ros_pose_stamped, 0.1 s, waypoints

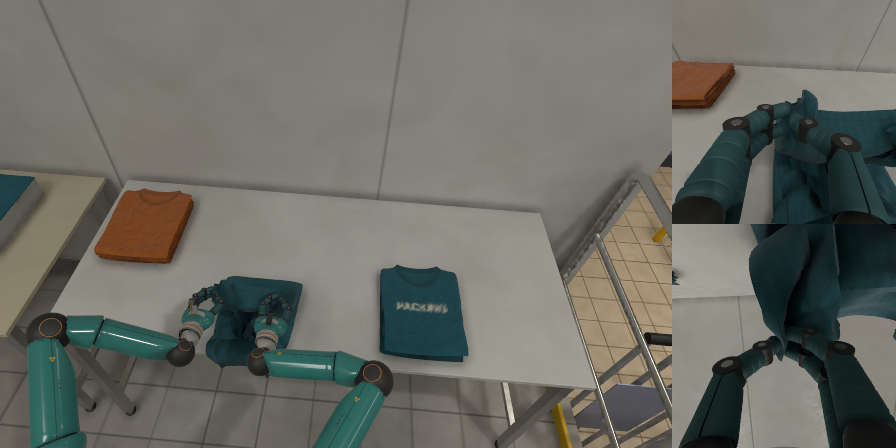R 636 -95 179, 96 1 -28, -2 100 -1, 0, tips 0 -10 146, 12 9 146, -12 6 147. L 635 109 182, 96 -1 -28, -1 -100 1, 0, tips 0 12 144, 12 -1 146, -12 -2 145. Base. Camera -60 -301 1332, 67 4 -74, 10 -99 4
right_pose: {position: {x: 0.6363, y: -0.0954, z: 0.1787}, orientation: {x: -0.011, y: 0.799, z: 0.000, w: 0.601}}
right_gripper: {position: 0.0004}
right_thumb: {thumb_x: 0.0000, thumb_y: -0.0102, thumb_z: 0.1462}
right_index: {index_x: 0.0115, index_y: 0.0085, index_z: 0.1463}
right_middle: {middle_x: -0.0115, middle_y: 0.0061, middle_z: 0.1473}
left_pose: {position: {x: 0.6348, y: 0.1094, z: 0.1822}, orientation: {x: 0.799, y: -0.002, z: 0.601, w: 0.005}}
left_gripper: {position: 0.0000}
left_thumb: {thumb_x: 0.0000, thumb_y: 0.0120, thumb_z: 0.1442}
left_index: {index_x: 0.0115, index_y: -0.0013, index_z: 0.1464}
left_middle: {middle_x: -0.0115, middle_y: -0.0015, middle_z: 0.1453}
base: {forward: 0.0000, left: 0.0000, turn_left: 0.000}

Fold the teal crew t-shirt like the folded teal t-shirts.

right_pose: {position: {x: 0.6385, y: -0.0963, z: 0.1774}, orientation: {x: -0.011, y: 0.803, z: 0.000, w: 0.597}}
right_gripper: {position: 0.0000}
right_thumb: {thumb_x: 0.0000, thumb_y: 0.0213, thumb_z: 0.1265}
right_index: {index_x: 0.0115, index_y: -0.0154, index_z: 0.1343}
right_middle: {middle_x: -0.0115, middle_y: -0.0188, middle_z: 0.1330}
left_pose: {position: {x: 0.6370, y: 0.1092, z: 0.1811}, orientation: {x: 0.802, y: -0.003, z: 0.597, w: 0.003}}
left_thumb: {thumb_x: 0.0000, thumb_y: -0.0149, thumb_z: 0.1280}
left_index: {index_x: 0.0115, index_y: 0.0215, index_z: 0.1324}
left_middle: {middle_x: -0.0115, middle_y: 0.0182, middle_z: 0.1335}
base: {forward: -0.0052, left: 0.0001, turn_left: 0.000}
